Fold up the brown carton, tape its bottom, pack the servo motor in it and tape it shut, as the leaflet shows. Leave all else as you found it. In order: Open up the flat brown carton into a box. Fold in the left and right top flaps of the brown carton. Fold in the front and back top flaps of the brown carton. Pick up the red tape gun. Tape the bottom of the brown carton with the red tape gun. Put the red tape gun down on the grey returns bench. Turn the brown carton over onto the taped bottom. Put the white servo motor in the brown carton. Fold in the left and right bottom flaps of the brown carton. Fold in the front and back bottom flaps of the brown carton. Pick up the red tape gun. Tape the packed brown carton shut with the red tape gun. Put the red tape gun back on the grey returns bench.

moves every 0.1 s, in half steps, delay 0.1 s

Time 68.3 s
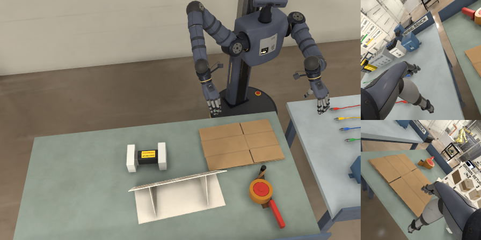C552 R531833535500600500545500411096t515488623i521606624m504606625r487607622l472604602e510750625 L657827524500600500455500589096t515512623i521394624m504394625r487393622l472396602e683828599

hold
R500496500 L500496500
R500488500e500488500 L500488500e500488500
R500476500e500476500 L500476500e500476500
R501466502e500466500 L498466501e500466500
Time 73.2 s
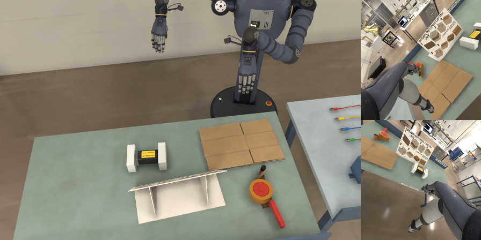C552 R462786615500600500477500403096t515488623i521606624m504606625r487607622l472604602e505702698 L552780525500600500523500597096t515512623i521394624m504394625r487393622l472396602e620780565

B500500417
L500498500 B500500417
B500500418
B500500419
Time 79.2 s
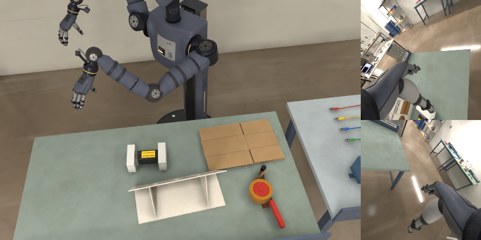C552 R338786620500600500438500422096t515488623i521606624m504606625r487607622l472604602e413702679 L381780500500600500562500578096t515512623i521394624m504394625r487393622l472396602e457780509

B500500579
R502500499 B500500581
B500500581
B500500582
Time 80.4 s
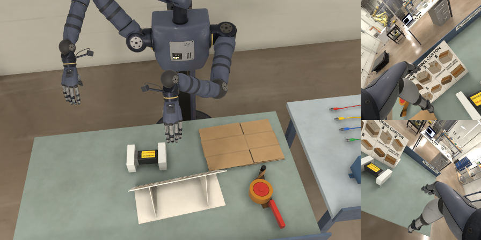C552 R371786511500600500509500400096t515488623i521606624m504606625r487607622l472604602e385702603 L485780455500600500491500600096t515512623i521394624m504394625r487393622l472396602e537780515

B500500560
B500500554
R498498501 L498500501 B500500549
B500500543
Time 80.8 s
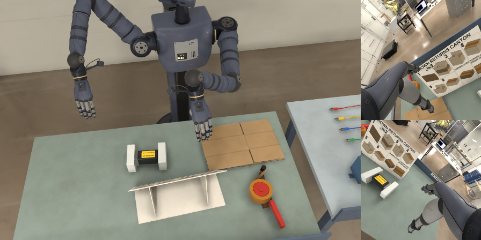C552 R390786493500600500526500403096t515488623i521606624m504606625r487607622l472604602e388702585 L511780456500600500474500597096t515512623i521394624m504394625r487393622l472396602e552780524

R498500501 B500500537
B500500530
R498500501 B500500523
L497498500 B500500516
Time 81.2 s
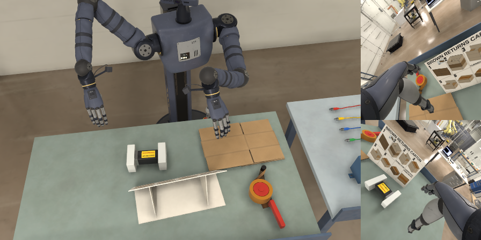C552 R401786483500600500535500406096t515488623i521606624m504606625r487607622l472604602e390702576 L526780459500600500465500594096t515512623i521394624m504394625r487393622l472396602e560780530

R497500503 L496498501 B500500509
hold
hold
hold
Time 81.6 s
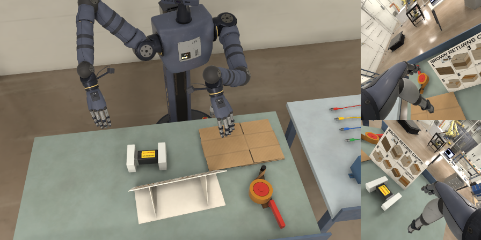C552 R403786482500600500537500407096t515488623i521606624m504606625r487607622l472604602e391702574 L528780460500600500463500593096t515512623i521394624m504394625r487393622l472396602e561780531

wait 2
Rt500498499i500503498m500501499
Rt500491496i500511495m500507497r500504498l500501499
Rt500483491i500519488m500515491r500509495l499507495
Rt500480486i500521486m500517489r500518488l499511492
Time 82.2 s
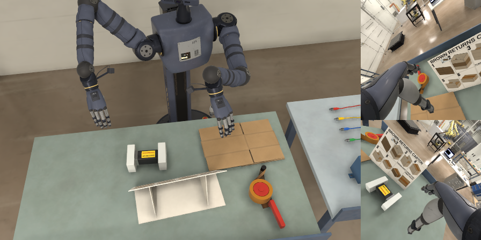C552 R403786482500600500536500407096t515485622i521607624m504608624r487608621l472604602e391702574 L528780460500600500464500593096t515512623i521394624m504394625r487393622l472396602e561780531

Rt500485487i500515487m500516487r500519486l498518484
Rt499492492m500511491
Rr500507494
Rt500499499
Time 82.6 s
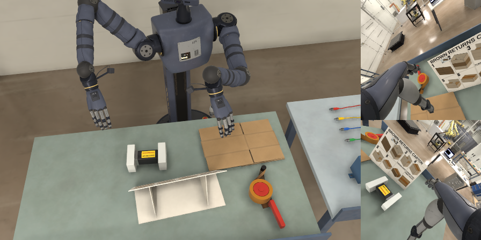C552 R403786482500600500536500407096t515465607i521629608m504628610r487628607l471619591e390702574 L528780460500600500464500593096t515512623i521394624m504394625r487393622l472396602e560780531

Rl499504496
R502500499
R503504495499500498500l499504496
R507508489496498495500l499503496
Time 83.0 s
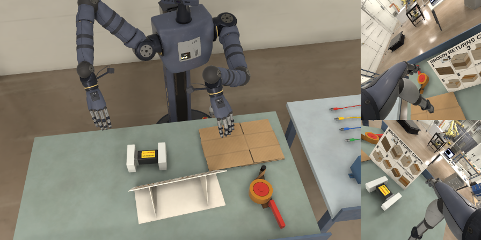C552 R403786482500600500536500407096t515464607i521630607m504630608r487631605l470622587e391702574 L528780460500600500464500593096t515512623i521394624m504394625r487393622l472396602e560780531

R510512484493496495500
R514516479491496492500 L500500500
R520520474490498490500
R523524468487498490500e473528476
